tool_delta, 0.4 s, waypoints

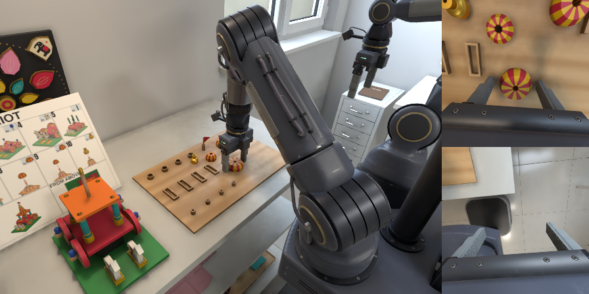R 444 338 830, 0 100 0, 71 0 71, 110. L 61 576 745, 0 100 0, 72 0 69, 76. Base. Camera 600, 1 57 82, 100 -3 0

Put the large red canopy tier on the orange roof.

R500500500 L500500502500500500460 B500500500
